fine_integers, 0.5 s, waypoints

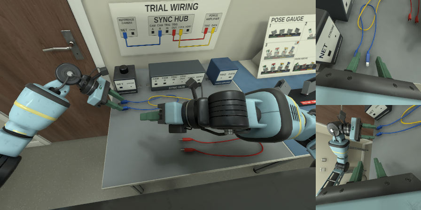R 401 -12 146, 39 76 -52, 31 -64 -70, 32. L 560 104 45, -3 -64 -77, -100 4 0, 46. Base. Head -8 50. Camera 188 -10 460, 63 -9 -77, -14 -99 0
40114,-1240,14596,-21822,-1382,-6252,3229,55977,10377,4543,17746,-18551,6457,4573,0,0,0,-1357,8799

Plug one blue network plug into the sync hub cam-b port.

40125,-1247,14597,-21827,-1389,-6256,3229,55577,10748,2461,19037,-17535,6913,2573,4,-4,0,-1363,8797
